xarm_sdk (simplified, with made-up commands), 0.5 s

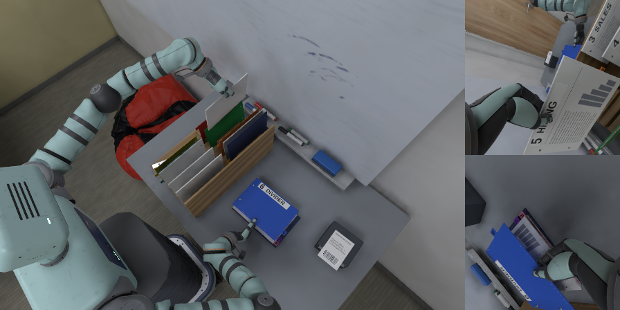R 482 -200 819, 99 10 5, 6 -8 -100, 0, tips 13 36 105, 17 44 105, 5 44 105. L 683 132 1102, 40 0 -91, 1 100 0, 0, tips 13 -34 104, 17 -46 105, 3 -46 105. Base. Camera 308 -381 1872, 26 37 -89, 73 -68 -8
right.set_servo_cartesian([482.4, -199.8, 818.7, -87.3, -5.0, -84.5])
right.set_gripper_position(0)
right.move_thumb(13.3, 35.8, 104.9)
right.move_index(17.3, 44.4, 104.7)
right.move_middle(5.1, 43.9, 105.4)
left.set_servo_cartesian([683.3, 132.4, 1102.2, -180.0, 23.8, 179.6])
left.set_gripper_position(0)
left.move_thumb(12.8, -34.3, 104.4)
left.move_index(17.3, -45.6, 105.4)
left.move_middle(3.3, -46.1, 104.9)
base.move(0.0, 0.0, 0.0)

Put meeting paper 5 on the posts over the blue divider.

right.set_servo_cartesian([481.2, -199.9, 814.2, -87.0, -5.9, -84.5])
right.move_thumb(17.7, 67.9, 86.9)
right.move_index(16.3, 26.3, 94.9)
right.move_middle(4.1, 31.4, 98.5)
left.set_servo_cartesian([677.4, 119.7, 1118.4, -178.1, 23.6, 182.8])
left.move_thumb(13.9, -51.2, 96.4)
left.move_index(16.7, -35.1, 101.1)
left.move_middle(3.6, -40.7, 102.3)
base.move(0.0, -0.1, 0.0)
